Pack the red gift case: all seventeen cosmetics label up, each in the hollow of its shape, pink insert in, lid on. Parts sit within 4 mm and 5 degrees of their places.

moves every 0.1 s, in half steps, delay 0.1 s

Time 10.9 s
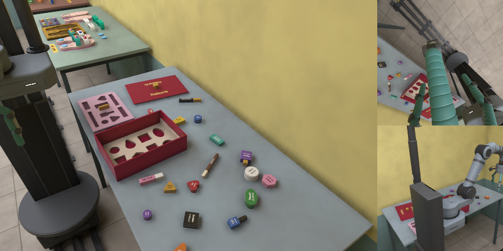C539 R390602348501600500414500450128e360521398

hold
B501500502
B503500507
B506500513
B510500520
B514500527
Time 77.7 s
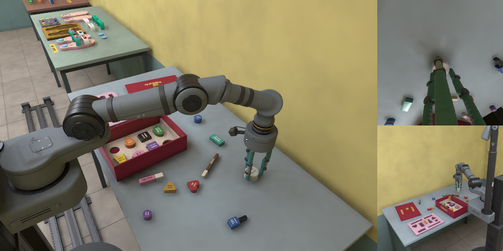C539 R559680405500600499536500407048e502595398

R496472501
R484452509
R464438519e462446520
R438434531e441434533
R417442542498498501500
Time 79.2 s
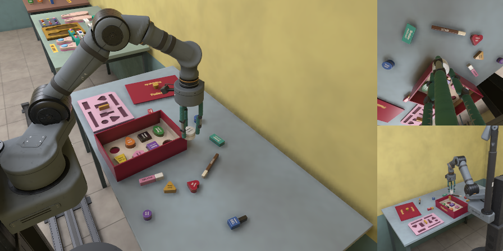C539 R499656437501600500540500408048e448558420

R424524538
R449544526
R475562514501498502500
R491570505
R498556501
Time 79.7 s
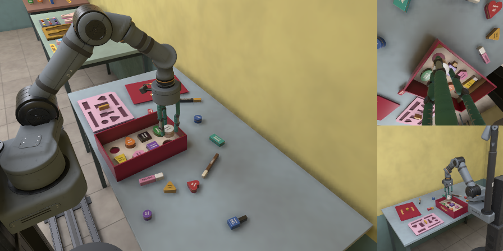C539 R482663446500600499540499409047e438558425

R500534500
R500514500
hold
R502500499
hold
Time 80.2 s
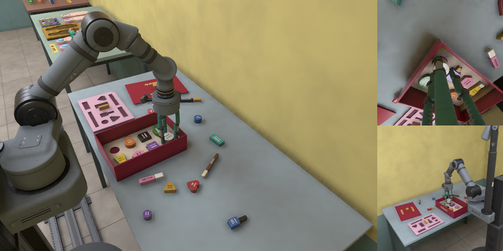C539 R481674446500600500541500409047e441562427

hold
hold
R500502500
R500504500
R502508499502502499500
R503508497
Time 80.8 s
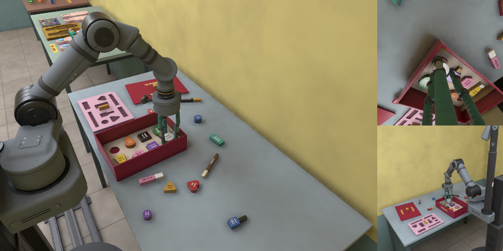C539 R481675446500600500541500409048e441563427

R503510497
R502510499499500498500
R500510500
R498508501
R500510500
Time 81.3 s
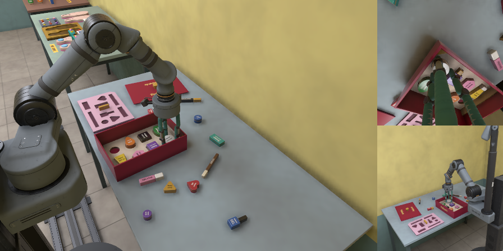C539 R482677446501600500540500408047e442564427

R500510500
R500506500
hold
hold
R500502500500500500510
R500502500500500500509
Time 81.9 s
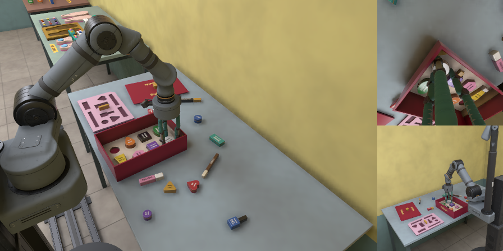C539 R482679446501600500540500408048e442565427

hold
hold
R500494500
R500482500
R500466500
